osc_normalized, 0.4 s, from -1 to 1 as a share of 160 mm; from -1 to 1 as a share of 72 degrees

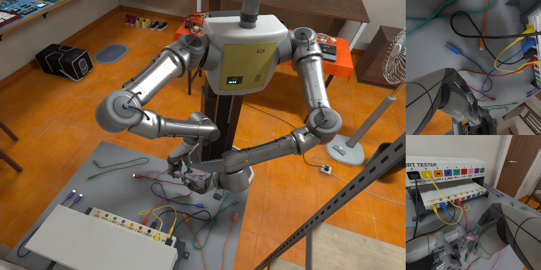R 407 -319 109, 44 8 -89, 11 -99 -4, 5, tips 17 36 122, 18 67 123, 7 47 80, -11 44 71. L 422 -318 111, -55 -84 0, 0 0 100, 0, tips 18 -41 122, 19 -61 124, 7 -49 68, -11 -47 60. Base. Camera 879 -369 923, -63 17 -76, 21 98 4

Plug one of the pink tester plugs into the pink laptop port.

[0.001, -0.002, -0.018, 0.002, -0.030, -0.046, 1.00, 0.006, 0.031, 0.003, 0.008, -0.037, 0.001, 0.000, 0.000, 0.000, 0.000, 0.000, 0.000, 0.000, 0.000, 0.000, 0.000, 0.000, 0.000, 1.00, 0.000, 0.000, 0.000, 0.000, 0.000, 0.000, 0.000, 0.000, 0.000, 0.000, 0.000, 0.000, 0.000, 0.000, 0.000]
